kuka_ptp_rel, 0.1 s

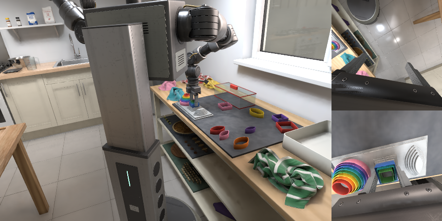R joints 79 8 -117 85 -61 -9 33, 492 -95 69, 1 -1 -100, -73 -69 0, 50. L joints -7 132 10 112 -72 38 125, 379 507 499, 0 0 -100, 0 100 0, 110. Torso joints 850. Base. Camera -730 -452 589, 83 38 -40, 39 -92 -8

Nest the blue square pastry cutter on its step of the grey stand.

R: PTP_REL {A1 0.00, A2 0.05, A3 0.01, A4 0.07, A5 0.02, A6 -0.04, A7 0.01}
R: GRIP(64.6)
L: PTP_REL {A1 0.04, A2 0.01, A3 0.02, A4 0.06, A5 -0.01, A6 0.00, A7 0.05}
